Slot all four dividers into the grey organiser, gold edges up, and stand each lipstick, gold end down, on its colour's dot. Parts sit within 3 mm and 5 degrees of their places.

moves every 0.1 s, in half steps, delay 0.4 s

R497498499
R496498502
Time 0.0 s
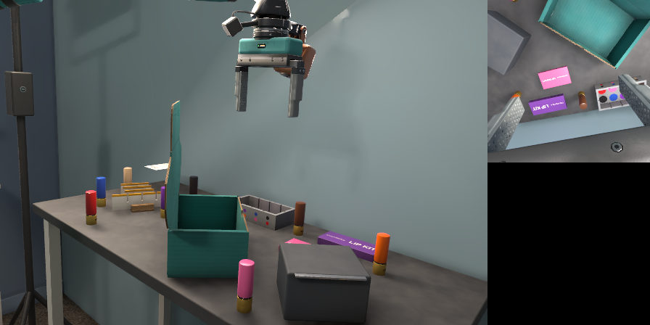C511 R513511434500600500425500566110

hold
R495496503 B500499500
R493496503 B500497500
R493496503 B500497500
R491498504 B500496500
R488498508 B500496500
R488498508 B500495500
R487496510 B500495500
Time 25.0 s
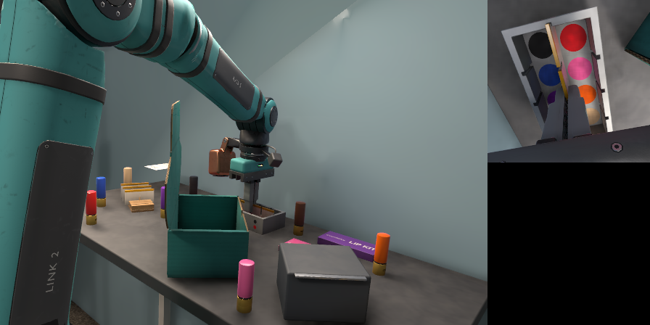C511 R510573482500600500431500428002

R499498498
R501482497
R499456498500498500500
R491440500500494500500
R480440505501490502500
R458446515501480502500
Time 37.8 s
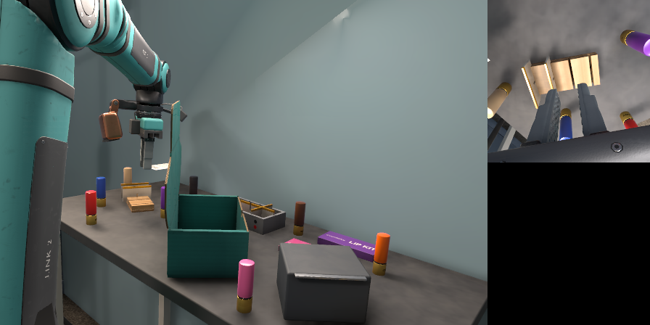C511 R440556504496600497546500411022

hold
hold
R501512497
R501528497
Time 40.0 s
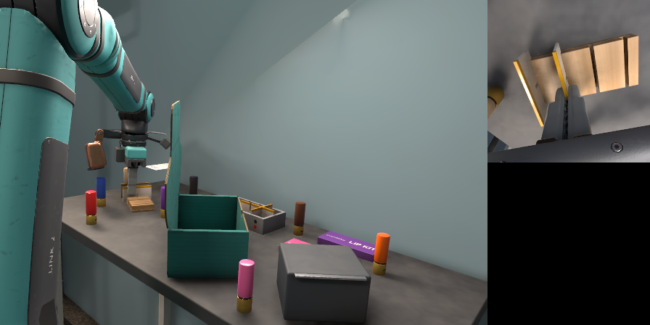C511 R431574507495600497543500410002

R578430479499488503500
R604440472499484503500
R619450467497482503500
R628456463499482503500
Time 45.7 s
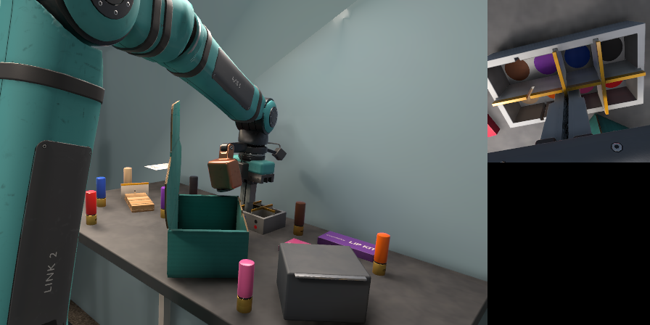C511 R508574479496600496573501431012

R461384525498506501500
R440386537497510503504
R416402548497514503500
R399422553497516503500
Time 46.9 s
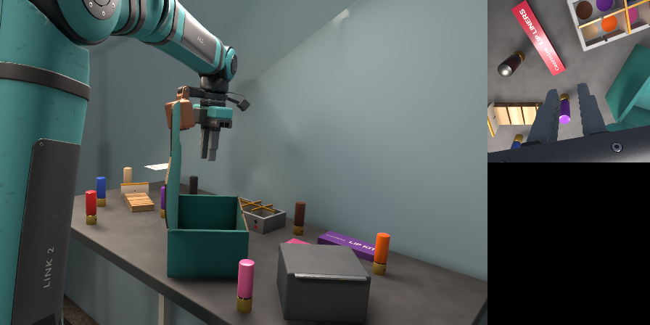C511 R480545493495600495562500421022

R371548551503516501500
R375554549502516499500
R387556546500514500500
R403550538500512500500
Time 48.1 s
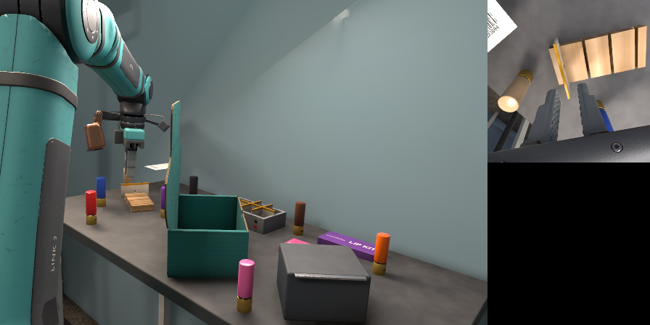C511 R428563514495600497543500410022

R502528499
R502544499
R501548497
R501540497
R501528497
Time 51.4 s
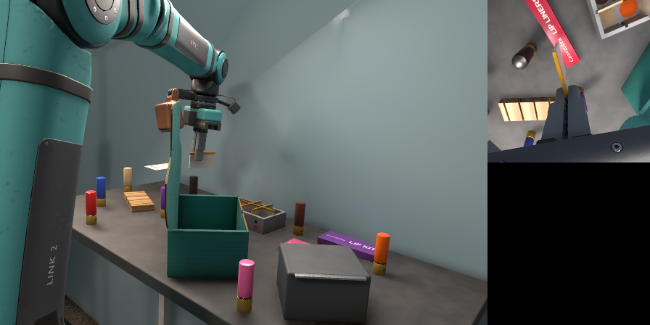C511 R478546496492600495560501420002

R553578471504486494500
R534568478503490497500
R517550485503492497500
R507528492
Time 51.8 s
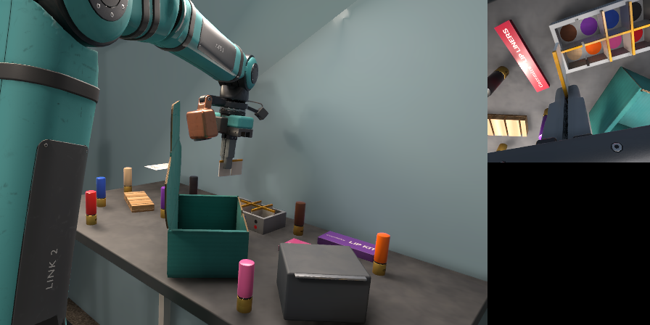C511 R496550489493600495568501427002

hold
hold
hold
hold
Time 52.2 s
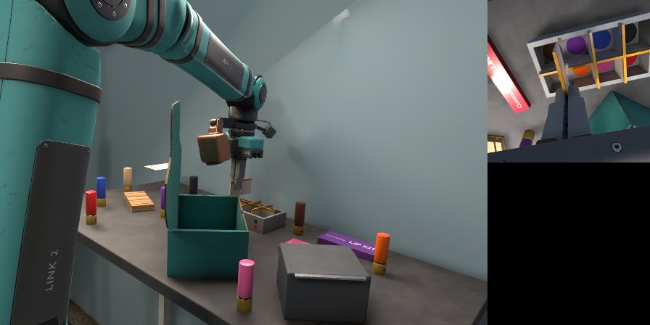C511 R501561486496600496572500431002

R501500497
R501502497
R501504497
R501508497
R500510496
R500510496
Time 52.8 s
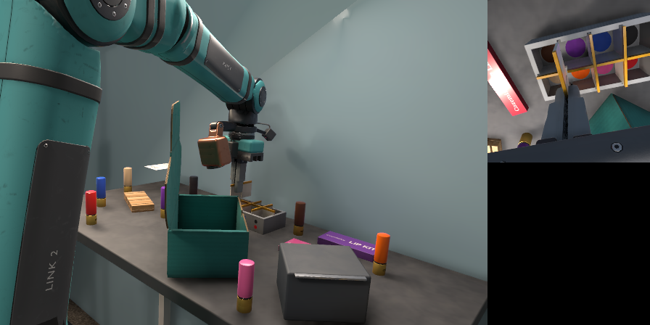C511 R502563485496600496573500431002

R499510498
R499510498
R499512498
R501512497
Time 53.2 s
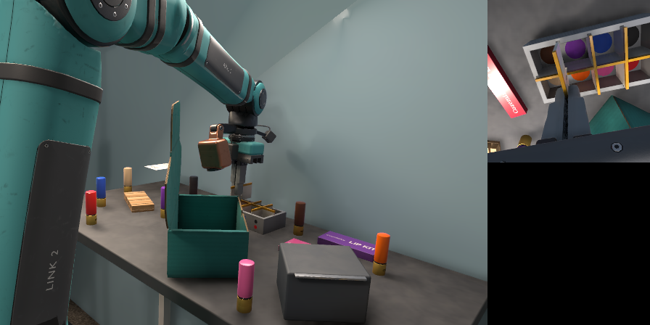C511 R502564485496600496573500431002

R501512497
R501512497
R499512498
R499512498
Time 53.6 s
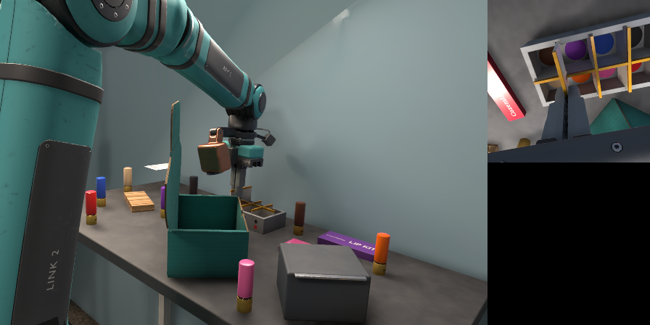C511 R502566485496600496573500431002

R499512498
R501512497
R501512497
R501512497
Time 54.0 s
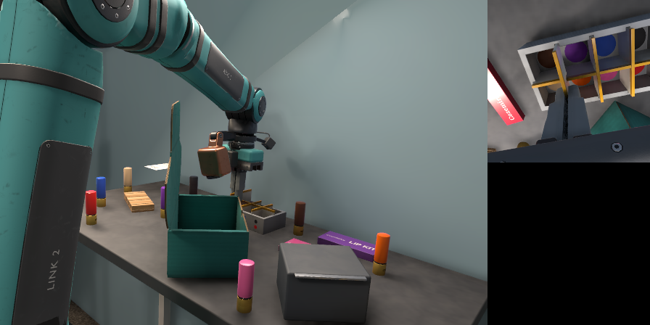C511 R502568485496600496573500431002

R499512498
R499512498
R499512498
R501512497
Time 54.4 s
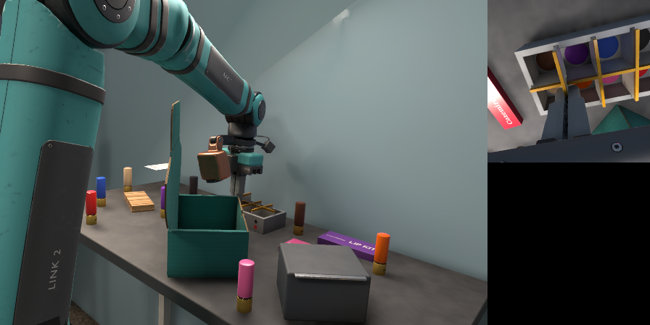C511 R502571485496600496573500431002

R501512497
R501512497
R499514498
hold
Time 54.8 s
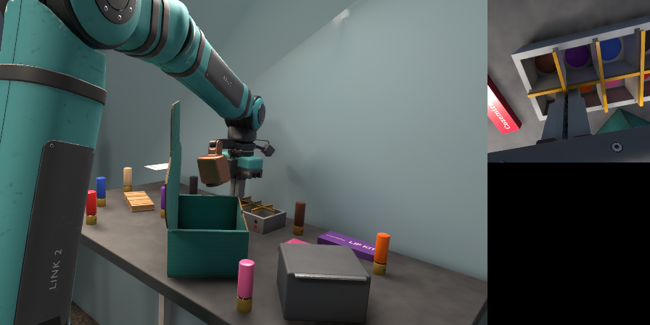C511 R502573485496600496573500431002

hold
R499508498500500500516
R499498498
R501482497
R498450496
R497418499502504499500
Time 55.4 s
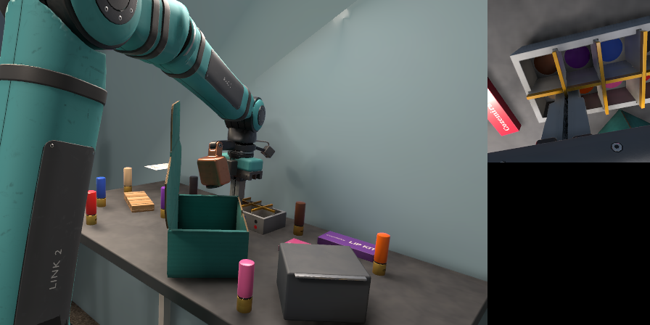C511 R502573485496600496573500431002

R494394505502510499500
R486386513502520499500
R475392523501528497524
R460412536503534497500
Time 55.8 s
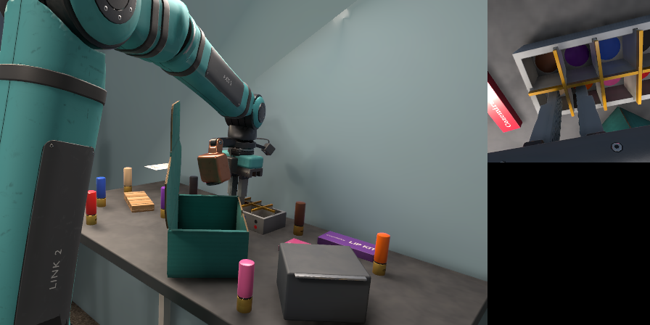C511 R502570485496600496573500431018

R444430550503536497500
R430456563501532497500
R420478575502528499500
R413508584502522499500
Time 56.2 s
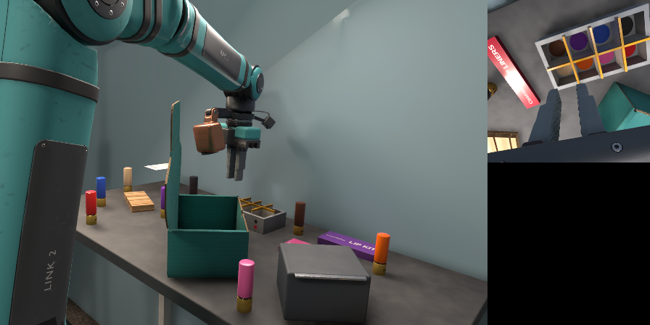C511 R499553488497600497564500424030

R414530586502518499500
R420546579502514499500
R431550565503512497500
R449542546
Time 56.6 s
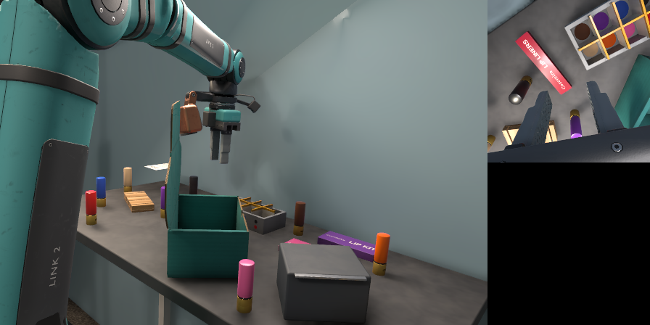C511 R488547499498600498550500413042

R467530529
R483516515
hold
R498500501
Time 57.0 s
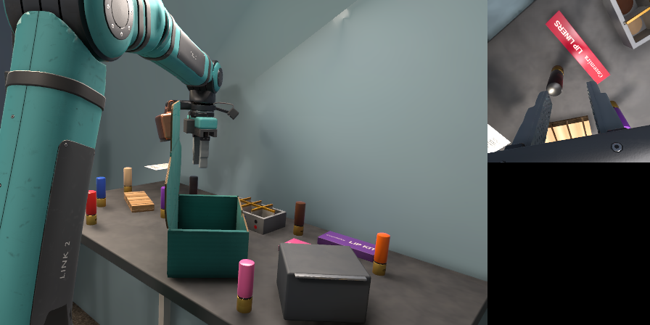C511 R475554511500600499542499409042

hold
hold
R501512497
R501526497
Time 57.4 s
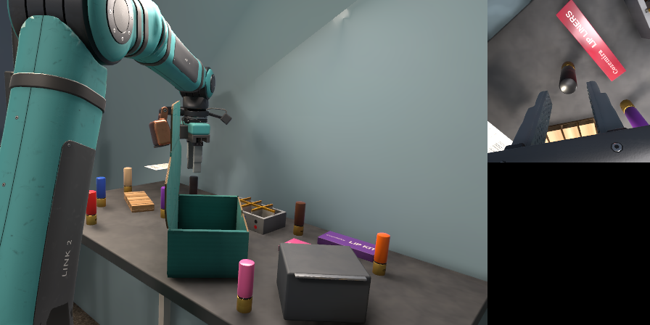C511 R472557514500600500541500409042

R501542497
R502546499
R501540497
R501528497
hold
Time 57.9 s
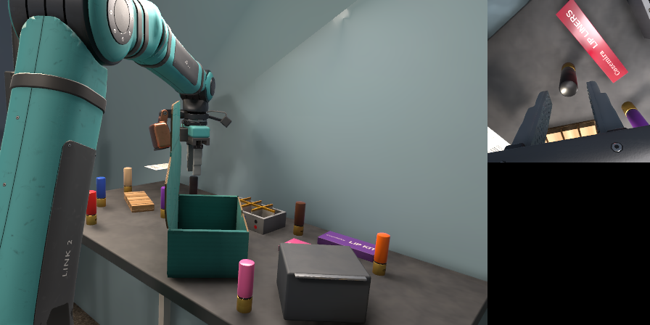C511 R472560514500600500541500409042

hold
hold
R499498498500502500475
hold
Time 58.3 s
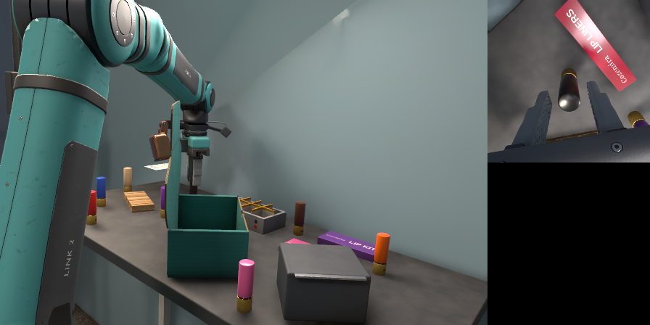C511 R472566514500600500541500409042

hold
hold
hold
hold
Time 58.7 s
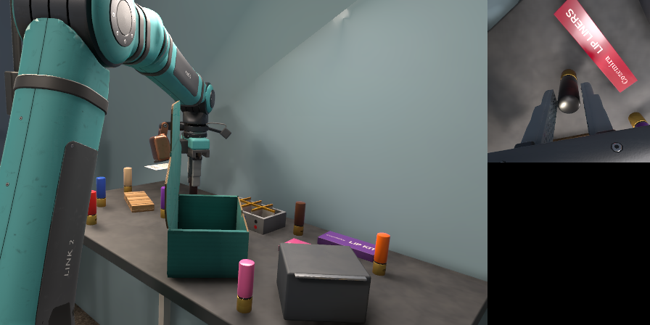C511 R472567514500600500541500409022

R501482497
R501462497
R506428493
R510402489
R522394481500504500500
R537404470500508500500
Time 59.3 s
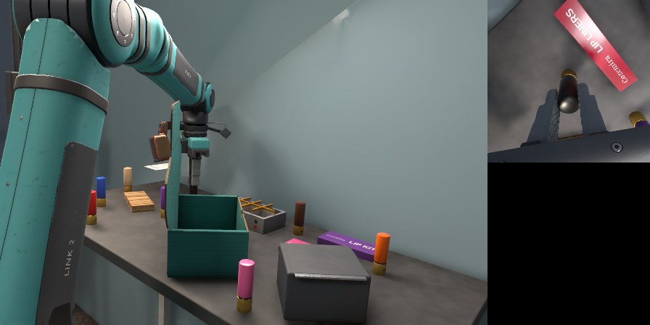C511 R472566514500600500541500409021

R557426456500514500500
R574442441500516500500
R590460427500520500500
R600476421500522500500
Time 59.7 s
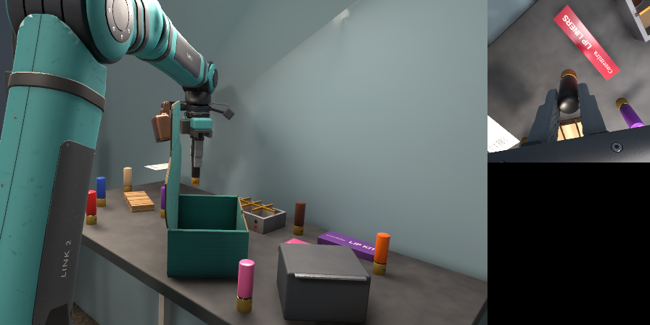C511 R474552513500600500540500408021

R607486417500524500500
R609492416500524500500
R611496416499524498500
R608498415499524498500
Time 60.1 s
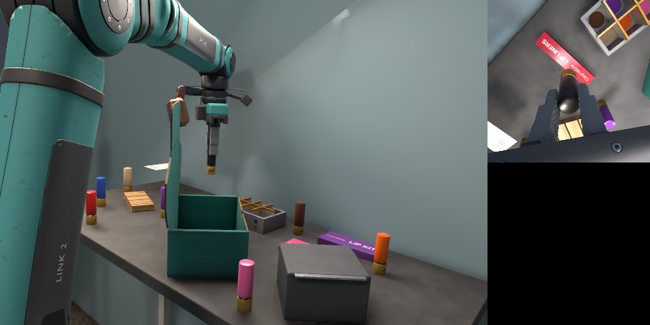C511 R486543504499600500531500405021

R603506419499522498500
R595516425499520498500
R581530436499518498500
R564542448500514500500
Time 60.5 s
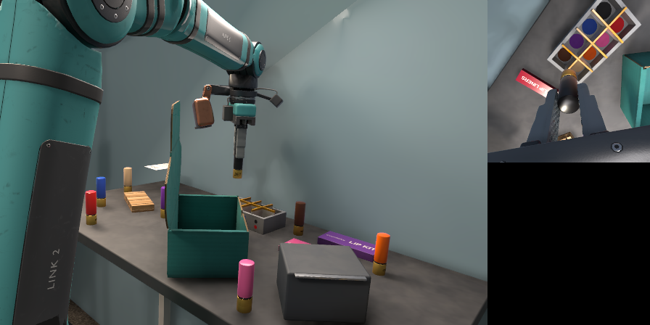C511 R504542491499600500518500402021

R543542465500510500500
R525534477
R512520488
hold
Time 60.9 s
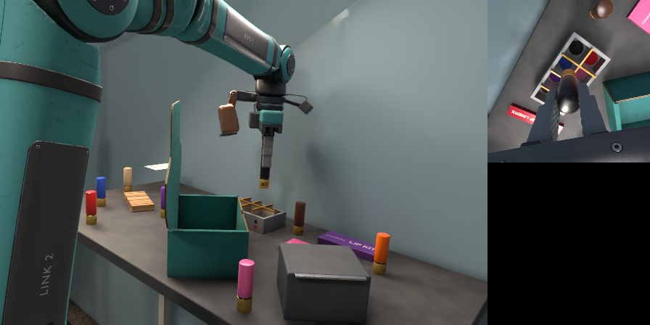C511 R519545480499600500507500400021

R501502497
hold
hold
hold
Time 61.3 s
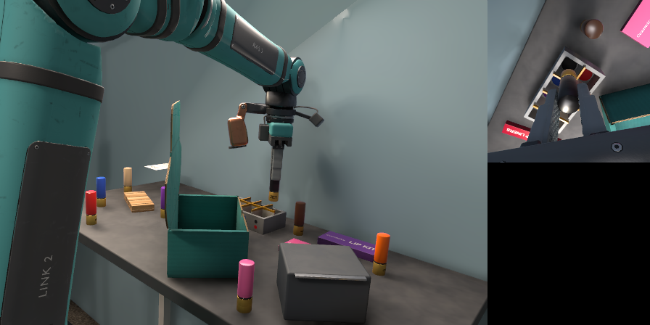C511 R524551476499600500503500400021

R499512498
R499528498
R498548496
R498556496
R499554498
R499546498
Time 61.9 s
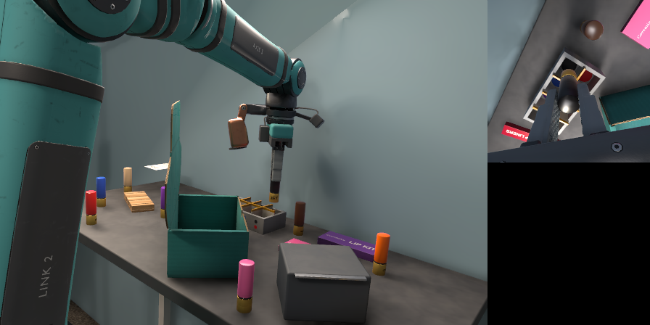C511 R524552476499600500503500400021

R499532498
R498520496
R499510498
hold
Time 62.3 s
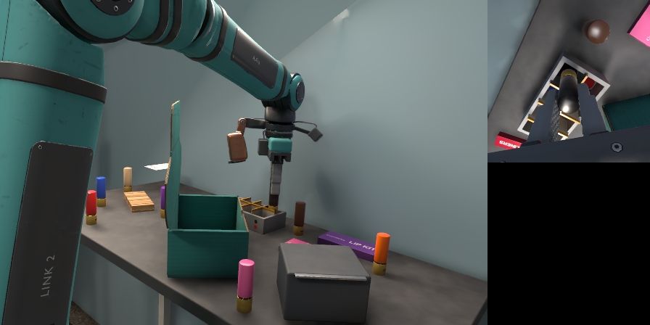C511 R524560476499600500503500400021

hold
R499498498
hold
hold
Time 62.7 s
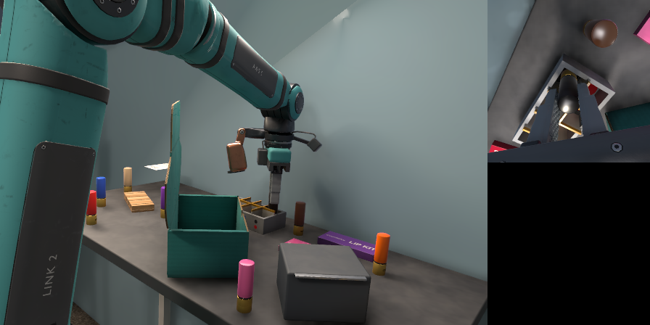C511 R524565476499600500503500400021

hold
R499498498500500500511
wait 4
R499486498
R499474498
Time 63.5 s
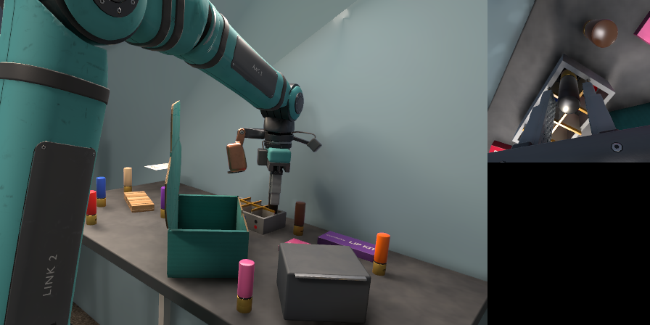C511 R524565476500600500503500400032

R503454497
R505440496
R516440486
R527450478500502500510
R545468464
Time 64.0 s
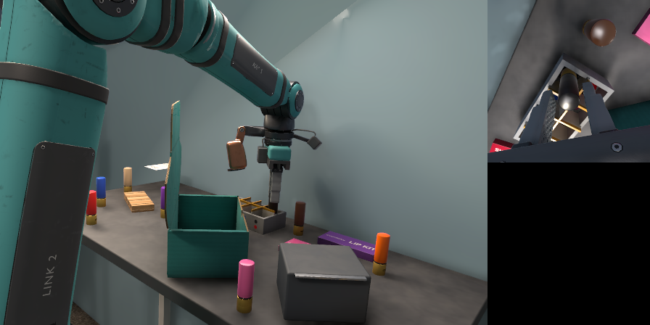C511 R524563476499600500503500400032

R559482455
R560498453
R552512460
R537520470
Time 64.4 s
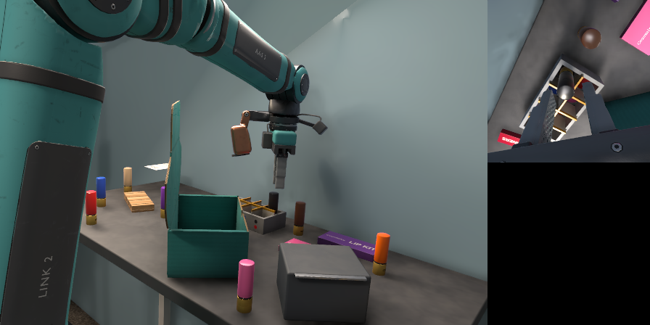C511 R527554474499600500503500400032

R522522481
R510516489
hold
hold
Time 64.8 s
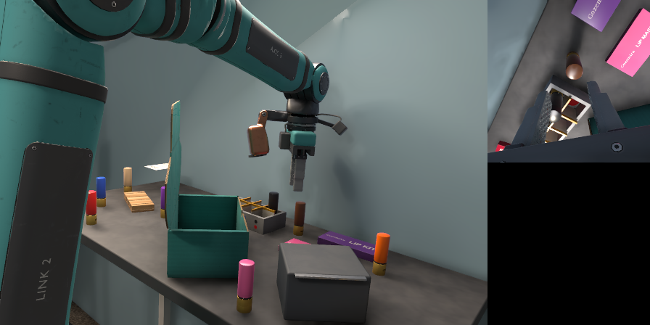C511 R536554468499600500503500400042

hold
R501512497
R501528497
R501542497
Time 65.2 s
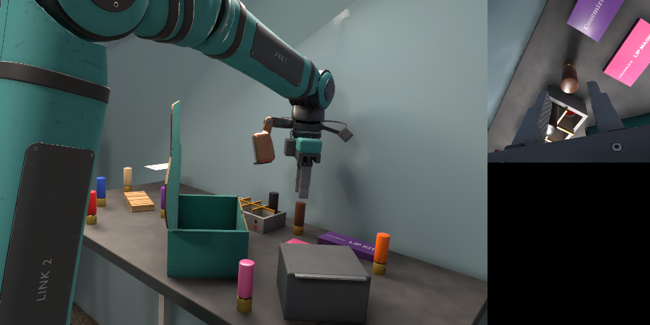C511 R538557466499600500503500400042

R499548498
R499540498
R499528498
R499514498
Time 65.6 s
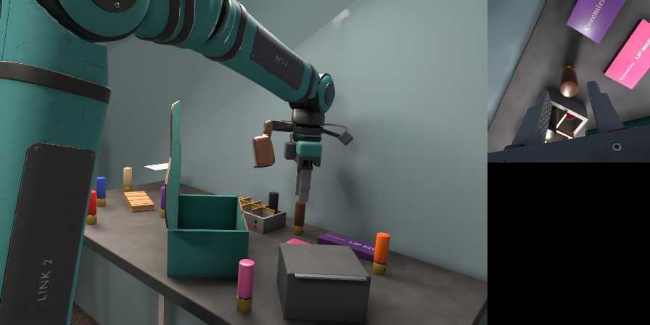C511 R538560466499600500502500400042

hold
hold
R499498498500500500475
hold
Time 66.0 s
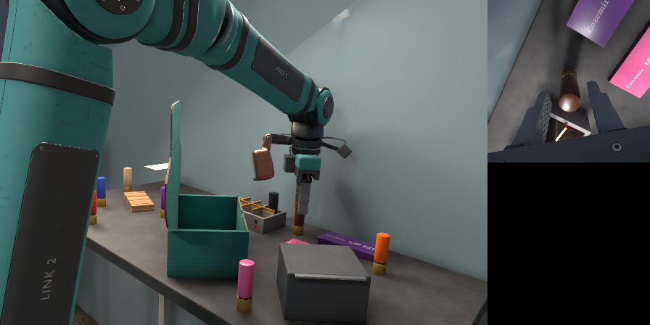C511 R538566466499600500502500400042

hold
hold
hold
hold
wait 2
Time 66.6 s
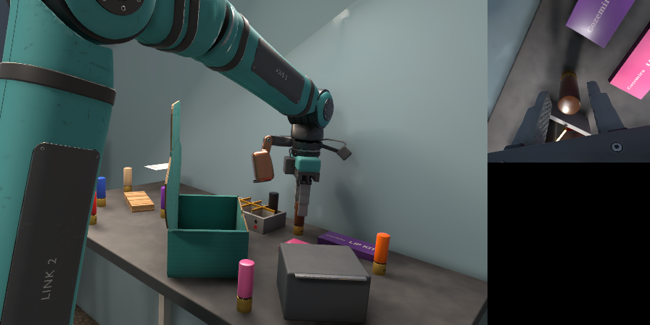C511 R538567466499600500502500400042

R499498498502500499495
hold
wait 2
R499482498
R499462498
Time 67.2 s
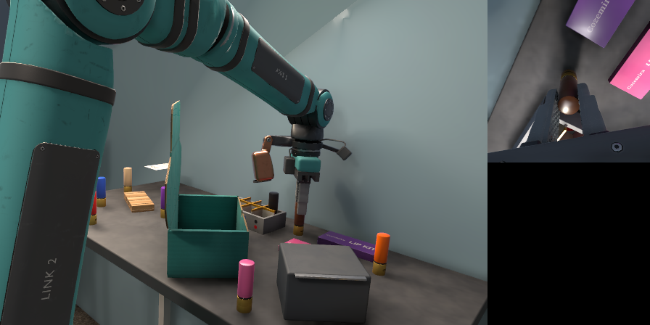C511 R538567466499600500502500400021

R496426500
R491400504
R482392513
R471400522
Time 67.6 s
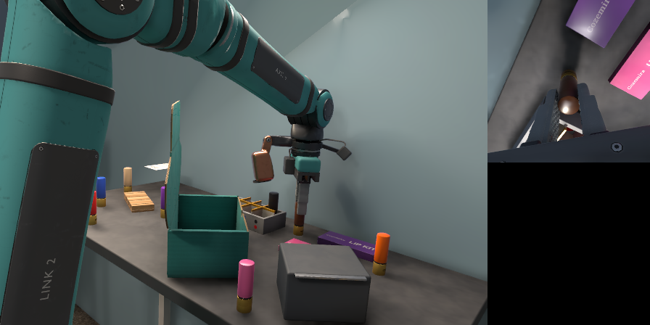C511 R538567466500600500502500400021

R453422537
R436440552
R420458566
R408472578
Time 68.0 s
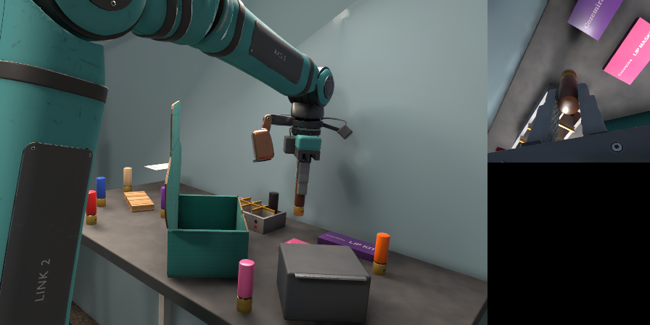C511 R537553466500600501502501400021

R403484585
R402496588
R409506580
R421512568
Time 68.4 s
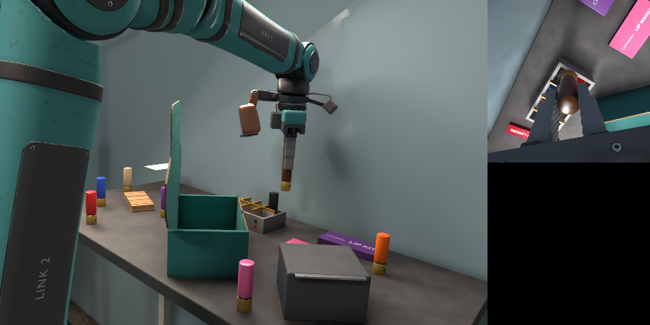C511 R528542474500600500502500400021

R441512549
R462510531
R479504516
hold
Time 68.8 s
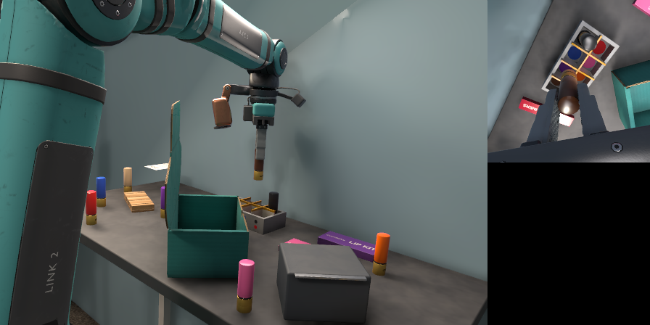C511 R513541488500600500502500400021

hold
hold
hold
R501512497
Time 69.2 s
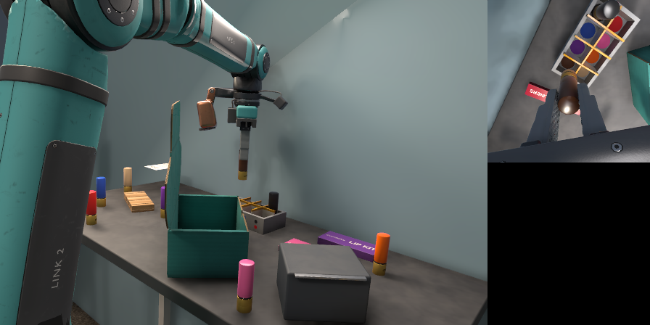C511 R505543494500600500502500400021

R501530497500498500500
R501556497
R501572497
R501578497
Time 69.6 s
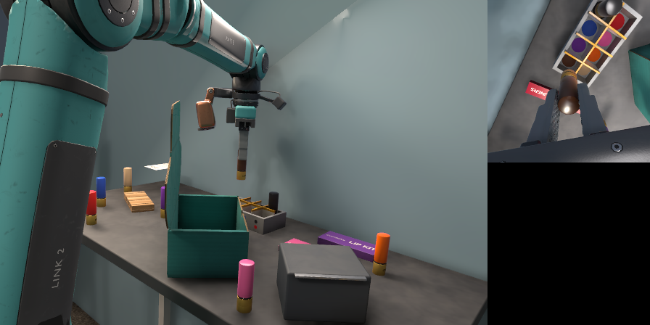C511 R504544495500600500502500400021

R500572496
R500560496
R498548496
R499532498
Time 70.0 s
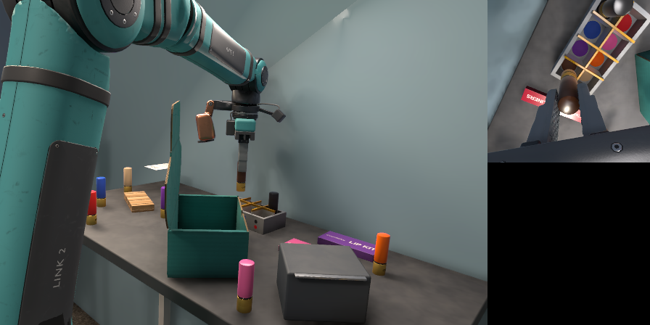C511 R504553495500600500503500400021

R499520498
R501510497
hold
hold
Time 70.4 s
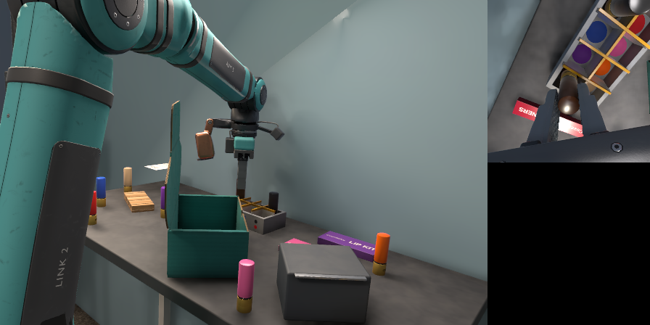C511 R504563495500600500503500400021

hold
R499498498500500500511
hold
hold
